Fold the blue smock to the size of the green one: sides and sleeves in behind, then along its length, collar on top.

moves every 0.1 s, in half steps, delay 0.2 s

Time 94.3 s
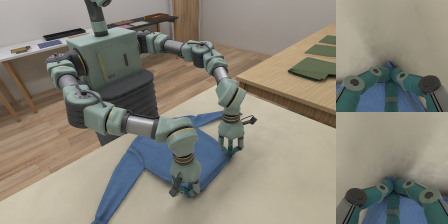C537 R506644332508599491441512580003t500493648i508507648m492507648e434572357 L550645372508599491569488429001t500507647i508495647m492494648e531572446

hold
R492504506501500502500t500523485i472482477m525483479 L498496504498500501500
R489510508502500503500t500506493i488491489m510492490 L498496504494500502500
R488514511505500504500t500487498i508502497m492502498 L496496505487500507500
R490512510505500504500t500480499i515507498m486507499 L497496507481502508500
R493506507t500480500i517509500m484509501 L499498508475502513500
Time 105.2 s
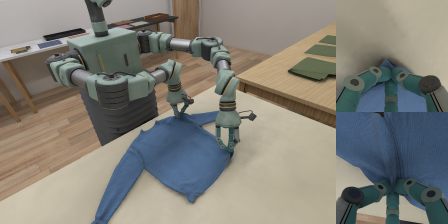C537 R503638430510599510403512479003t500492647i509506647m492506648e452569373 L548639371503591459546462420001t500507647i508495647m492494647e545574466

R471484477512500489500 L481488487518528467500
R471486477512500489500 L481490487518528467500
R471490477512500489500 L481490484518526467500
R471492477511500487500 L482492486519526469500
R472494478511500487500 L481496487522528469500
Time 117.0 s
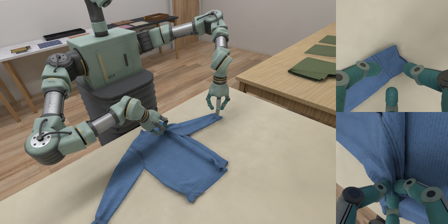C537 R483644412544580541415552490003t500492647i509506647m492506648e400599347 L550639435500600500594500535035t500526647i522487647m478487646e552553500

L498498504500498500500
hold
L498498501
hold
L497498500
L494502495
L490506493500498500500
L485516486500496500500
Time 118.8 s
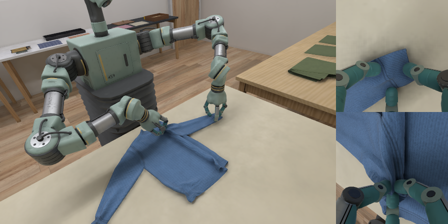C537 R483644412544580541415552490003t500492647i509506647m492506648e400599347 L548648433500600500591500541035t500525646i522487646m478487646e553558496

hold
Li496502500
L496500501t500496500i496502500m504503500
Lt500496500i496502500m504502500
Lt500496500i496502500m504502500
L497500502t500496500i496502500m504502500
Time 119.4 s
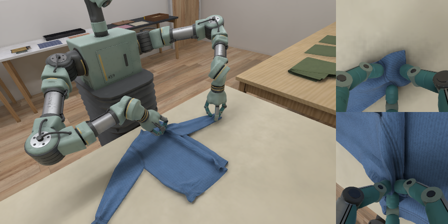C537 R483644411544580541415552490003t500492647i509506647m492506648e400599347 L548648433500600500591500541025t500520646i518489646m482489646e553558496

Lt500496500i496502500m504503500
Lt500496500i496502500m504503500
Lt500496500i496503500m504503500
Lt500496500i496503500m504503500
Lt500496500i496503500m504503500
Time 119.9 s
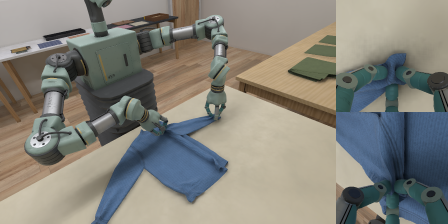C537 R483644412544580541415552490003t500492647i509506647m492506648e400599347 L548648433500600500591500541013t500514646i513492646m487493647e553558496

Lt500496500i496503500m504503500
Lt500495500i495503500m505503500
Lt500495500i494503499m506503499
Lt500497499i497501498m503501498
Lt500489494i486508491m514508491
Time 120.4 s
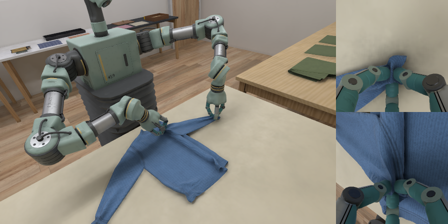C537 R483644412544580541415552490003t500492647i509506647m492506648e400599347 L548648433500600500591500541005t500510647i510494648m491495648e553558496

Lt500481489i476514483m524514483
Lt500475484i469518475m531518475
Li469518476
Lt500476485
Lm530518476
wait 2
L497494502
L496486501
L494468499
R500498503 L493448493500502500500
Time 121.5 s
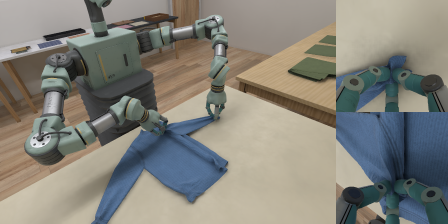C537 R483644412544580541415552490003t500492647i509506647m492506648e400599347 L548648433500600500591500541003t500509647i509495648m492495647e553558496

L491432484500510500500
R498498504 L487424472500516500500
R498498504 L487426455500526500500
L488430439500532500500
L490438424500536500500
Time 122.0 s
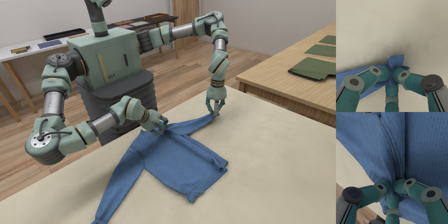C537 R483644412544580541415552490003t500492647i509506647m492506648e400599348 L547640431500600500593500538003t500509647i509495648m492495647e552553496

R500498503 L493446414500536500500e479478419
L491458413499538498500e478488415
R499496506 L488468415499538498500
L487476421498538497500
R499498506 L485482424496536495500
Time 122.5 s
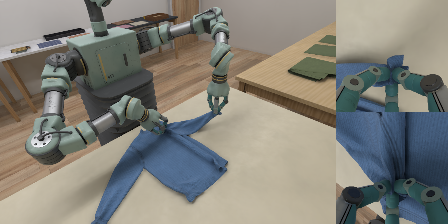C537 R484644412544580541415552490003t500492647i509506647m492506648e400599348 L545628417499600500599501516003t500509647i508495648m492495647e548548485

L485486427496536495500
L483488428496536495500
R498498504 L481490430496538495500
L481490430495538494500
R499498506 L480492431495538494500
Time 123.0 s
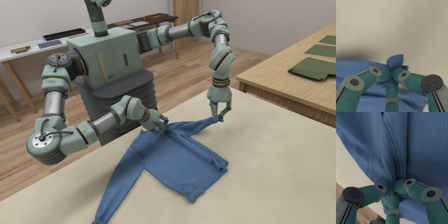C537 R484644413544580541415552490003t500492647i509506647m492506648e401599348 L543625402502600499600498492003t500509647i508495648m491495647e545549472

L481494432495538494500
R501498504 L479494434498536494500
L478496435498536494500
R501496504 L475498434498536494500
L475502434495538494500
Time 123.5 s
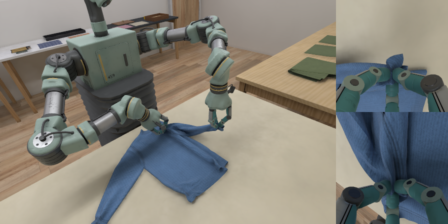C537 R484644413544580541415552490003t500492647i509506647m492506648e401599348 L540624389505600496594494467003t500509647i508494648m491495647e540552461

R499496506 L473512435495538494500
L474522437497538492500
R499498506 L470534438498536494500e456540435
L471542439500536493500
L471542447498532494500
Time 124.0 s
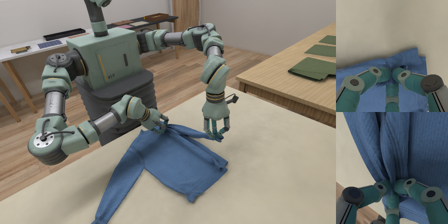C537 R484644414544580541415552490003t500492647i509506647m492506648e402599348 L535626375507599493583490445003t500509647i508494648m491496647e534557450

L476538456498528494500
R501498504 L481530470498520497500
L488520479498514497500
L493510490
hold
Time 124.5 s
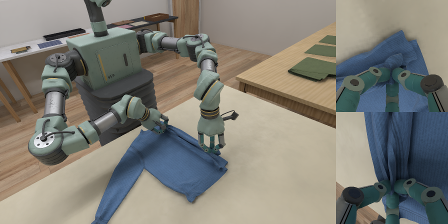C537 R484644414544580541415552490003t500492647i509506647m492506648e402599348 L530633365509599491569487429002t500509647i508494648m491496648e526564441

hold
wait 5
L500498503
L497502500500502500500
L496510495500504500500
L493520487499506498500
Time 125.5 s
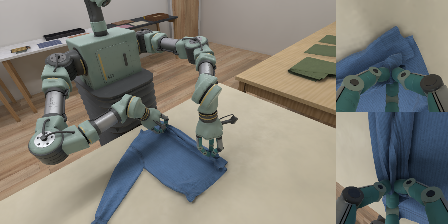C537 R484644414544580541415552490003t500492647i509506647m492506648e402599348 L529635363509599490567486427002t500509647i508494648m491496648e525565440

L493530483499506498500
L490536480498508497500
L489536478499508496500
L492532481498508497500
L492524486499506498500
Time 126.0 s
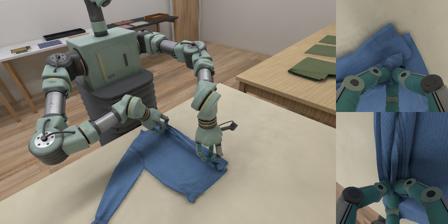C537 R484644414544580541415552490003t500492647i509506647m492506648e402599348 L528640360510599489564485425003t500509647i508494648m491496648e523569437

L497514492
L498506497
hold
hold
hold
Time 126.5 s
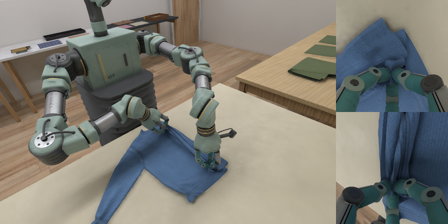C537 R484644414544580541415552490003t500492647i509506647m492506648e402599348 L527645357510599489561485423003t500509647i508494648m491496648e519573434

Rt500524485i472483478m529482476 Lt500477485i471518476m530517476
Rt500515490i481488485m520487484 Lt500485490i480513484m521512484
R497498502t500497497i499498496m502498495 Lt500503497i499502495m503501495
Rt500485499i511505499m488506498 Lt500515500i512494499m489493499
Rt500483500i514508500m485508499 Lt500517501i515493500m486491500
Rt500484501i515509501m484510501 Lt500515501i516492501m485490501
Rt500494500i507504501m492505501 Lt500506500i508496501m493495501
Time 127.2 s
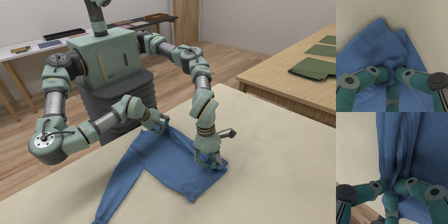C537 R484644414544580541415552490014t500484646i513507645m488507645e402599348 L527645357510599488561485423014t500516646i512492645m488493645e519574434

Ri502501501m498501501 Lt500501499i502499500m498499500
Rt500502501 Lt500499500
Rt500501501 Lm501501500
Rt500501500 Li499500500
hold
R500496503
hold
R498494501 L499494506
R496492501 L498492504
R494490499 L500490503
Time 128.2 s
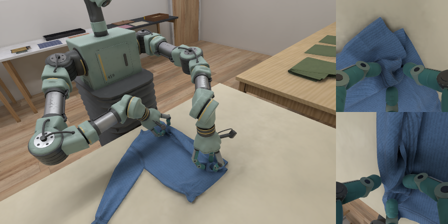C537 R484644414544580541415552490035t500475646i522513647m478513646e402599348 L527645357510599488561485423034t500525646i522487646m478487646e519574434

R492486499498500501500 L498486504
R490482497 L499480506
R488474494497500502500 L497470507
R487466492497500502500 L499462508
R485460489497500502500 L497456510
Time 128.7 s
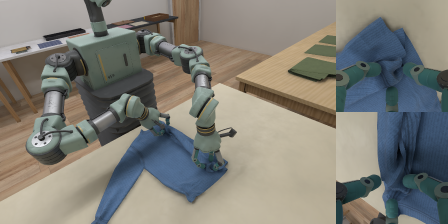C537 R483642413544580540415552490035t500475646i522513647m478513647e401597348 L527643357510599488561484423034t500525646i522487646m478487646e519573434

R483458487496502505500 L497454512
R483460483495508511500 L499452516501500502500
R480462480494514516500 L501454522e510470507
R480462472495518521500 L507458530504500502500
R477464465495522523500 L511458539504500502500
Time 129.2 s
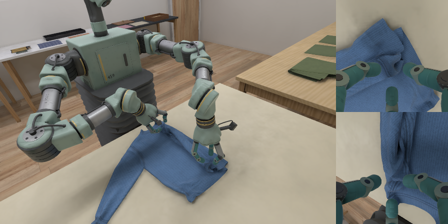C537 R480635411542582538414549490035t500475646i522513647m478513647e400590345 L527636359510599488561484423034t500525646i522487646m478487646e521568436

R477462458493522525500 L517458552505500504500
R474464450493524525500 L522458558504500505500
R474464443493524525500 L527458569504500505500
R472464437493524525500 L531458574504500505500
R470464431493524525500 L534458582
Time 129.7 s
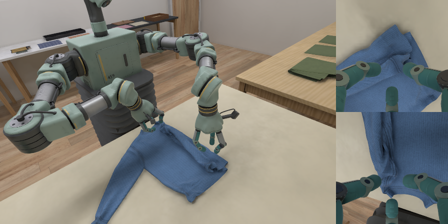C537 R475629403534589530407536501035t500475646i522513647m478513647e400578343 L529628366509599491562488422034t500525646i522487646m478487646e527561442

R470466431492522523500 L535460583505500504500
R477474448494516516500 L525470566e531474549
Le514484527
L504490516
R498496497
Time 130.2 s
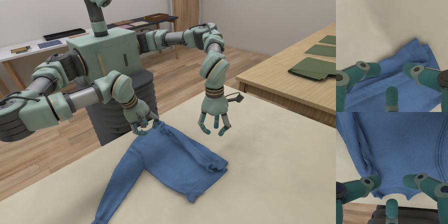C537 R470623390524595522403522514035t500475646i522513647m478513647e394566342 L535621380506600493562491422034t500525646i522487646m478487646e537555454

hold
hold
R500496497498502501500i499500500 L497498507500502500500t500501500i501500500m499499500
R503498490500504503500t500503499i495497498m505497498 L495498513500504500500
R511498477498508504500t500501500i498499500m502499500 L488498524500508500500
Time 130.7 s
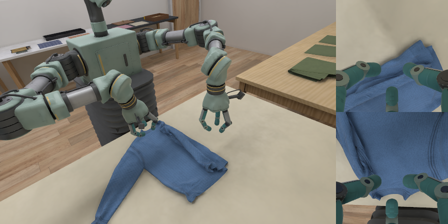C537 R469622388523595521403520515035t500475646i522513647m478513647e394565342 L536620382506600494562492422034t500525646i522487646m478487646e537554456

R516498464497512507500t500503499i496497498m504498498 L482496533501512502500
R524498448497518510500t500500501i501501501m499501501 L474496546504518502500
R529498435495522511500 L468496555505522504500
R534498424497524512500i502501501 L462498560505524504500
R536498423495526513500 L457498560505526504500
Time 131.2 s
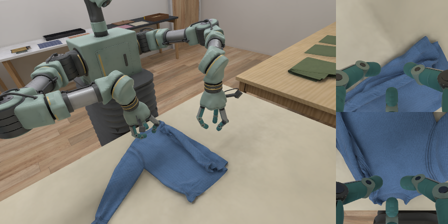C537 R471623383521596519404517521028t500477646i518511646m481511645e395564343 L534620386505600494558492419036t500526647i523487646m477487647e539553459

R536500423495526513500 L455498557505526504500
R537500424495528513500 L454498555505526504500
R537500424494528512500 L454496553505526504500
R536500427494528512500 L453496548505526504500
R535500428494528512500e552488514 L454498545505526504500
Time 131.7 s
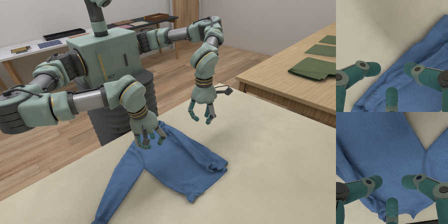C537 R478623368515598513407509536031t500477647i520512647m480512646e400562344 L526620397502600497543496410036t500526647i523487646m477487647e543552466

R534502431494526512500e553490516 L453498541504528502500
R535504433494526512500e557494518 L448500537503528500500
R538510436494524509500e558500520 L445502532503528500500
R543516440494524509500e565514522 L439504529501528502500
R547524442495524506500e572520525 L434508525501528502500
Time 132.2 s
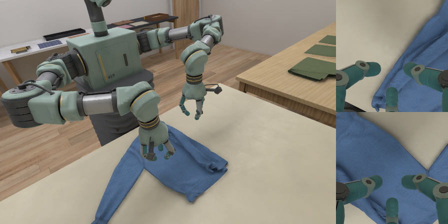C537 R485624354509599508415503552031t500477647i520512647m480512646e409560346 L517620405500600499526499404036t500526647i523487646m477487647e544552470

R551534448495524506500 L428508520500528500500
R554544451495524506500 L423512516500526500500
R557552456493524507500 L419512511500526500500
R560554457493524507500 L420514508500526500500
R556550465494520505500 L427512505500524500500
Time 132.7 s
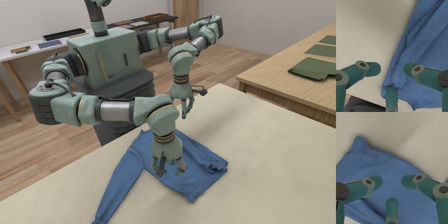C537 R494629342504600504424500565031t500477647i520512647m480512647e421563350 L505622410500600500508500400036t500526647i523487646m477487647e543552467

R547542473495518504500 L438510503500520500500
R534530483 L452506502500516500500
R520522490497508502500 L466504500
R509510496
R503504500 L490500500
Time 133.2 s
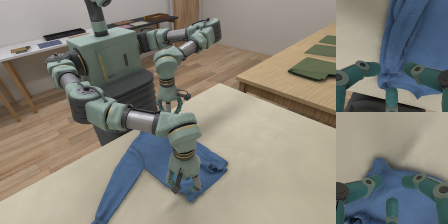C537 R504639335500600501433499575031t500477647i520512647m480512647e438571360 L492625410500600500493500400036t500526647i523487646m477487647e540553460

hold
L497498502
hold
hold
hold
hold
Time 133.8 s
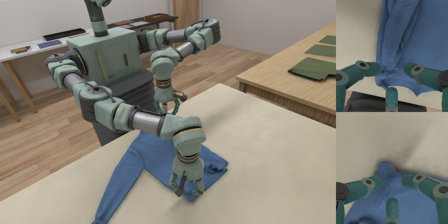C537 R506641334500600500435500576031t500477647i520512647m480512647e442573363 L490625410500600500491500400036t500526647i523487646m477487647e539554458

hold
R494496502 L497498500
hold
L497498500500502500500
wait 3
R495502504
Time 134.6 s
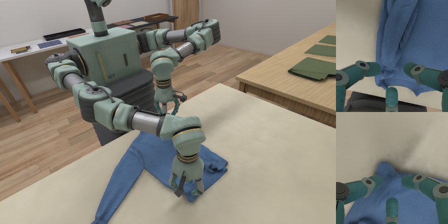C537 R506640334500600500435500576031t500477647i520512647m480512647e441573363 L490625410500600500490500400036t500526647i523487646m477487647e539554458

R495508504
R492518503
R492524503
R494528502
R495530504
R495526504
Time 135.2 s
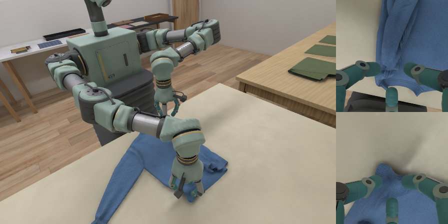C537 R505643334500600500435500576031t500477647i520512647m480512647e441574363 L490625410500600500490500401036t500526647i523487646m477487647e539554458

R497520502
R497512502
hold
hold
hold
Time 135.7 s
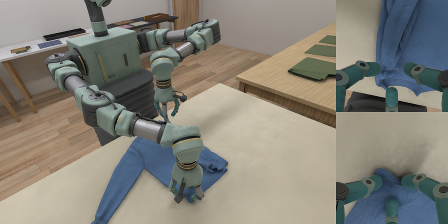C537 R505648333500600500435500576031t500477647i520512647m480512647e442578363 L490625410500600500490500401036t500526647i523487646m477487647e539554458

Rt500504500i496498500m503498500
Rt500505500m504497500
Rt500505500i496498500
Rt500505500i495497500m504497500
Rt500505500m504497500
Rt500505500i495497500m504497500
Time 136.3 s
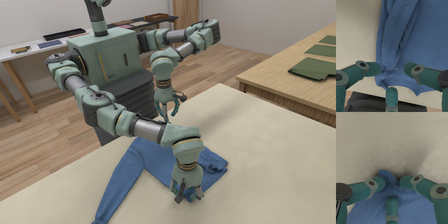C537 R505648334500600500435500576023t500481647i517510647m483510647e442578363 L490625410500600500490500401036t500526647i523487646m477487647e539554458

Rt500505500i495497500m505497500
Rt500505500i495497500m505497500
R495500504t500505500i495497500m505497500
Rt500505500i495497500m505497500
Rt500505499i494497499m506497499
